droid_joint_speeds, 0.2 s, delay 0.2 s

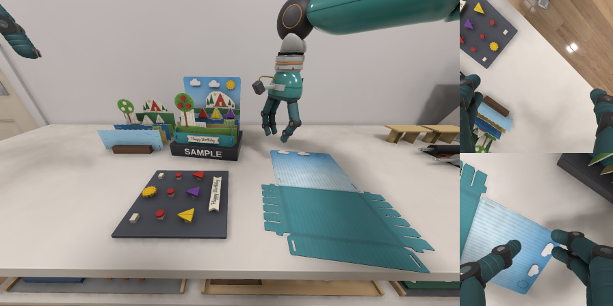R joints 79 57 -67 83 85 -86 34, 537 -247 90, 0 0 -100, 99 15 0, 36, tips 0 -27 146, 12 25 147, -12 26 147. L joints 98 71 -65 107 105 -98 -6, 437 221 271, 0 0 -100, -42 91 0, 126, tips 0 75 145, 12 -74 147, -12 -74 147. Torso joints 473. Base. Head -15 30. Camera 195 -23 249, 84 -22 -50, -26 -97 0

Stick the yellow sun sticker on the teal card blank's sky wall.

[0.21, -0.37, -0.14, 0.10, -0.01, -0.03, -0.46, 0.72, 0.000, 0.000, 0.000, 0.000, 0.000, 0.000, 0.000, 0.000, 0.000, -0.01, 0.00, 0.00, -0.01, 0.00, 0.00, -0.01, 0.00, 0.000, 0.000, 0.000, 0.000, 0.000, 0.000, 0.000, 0.000, 0.000, 0.002, 0.000, 0.000, 0.00, 0.00, 0.00]
